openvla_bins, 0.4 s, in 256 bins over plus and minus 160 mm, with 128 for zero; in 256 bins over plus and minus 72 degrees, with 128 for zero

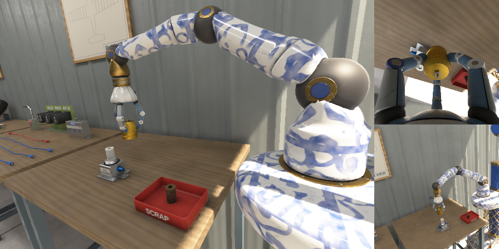R -221 8 668, 7 97 24, 83 8 -56, 47, tips 0 -30 146, 27 16 146, -27 17 146. Base. Camera 1171, -8 -97 -25

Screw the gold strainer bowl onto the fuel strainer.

89 139 96 126 107 122 57 128 128 128 128 128 128 128 128 128 128 128 128
